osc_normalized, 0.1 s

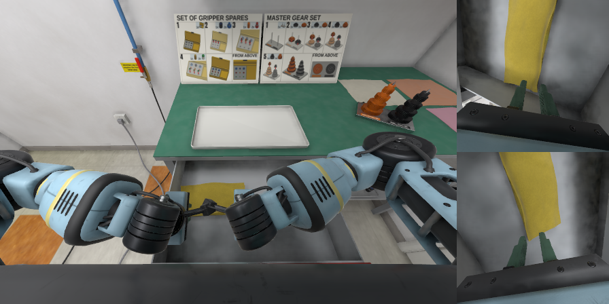R 360 -37 771, 38 0 -92, 92 0 38, 26. L 351 124 772, 36 -1 -93, -93 0 -36, 26. Base. Head 0 52. Camera 210 0 1242, 62 0 -78, 0 -100 0

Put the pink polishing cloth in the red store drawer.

[0.007, -0.007, 0.013, 0.000, 0.014, 0.000, 0.52, 0.007, -0.006, 0.014, 0.000, 0.014, 0.000, 0.52, 0.000, 0.000, 0.000, 0.000, 0.000]
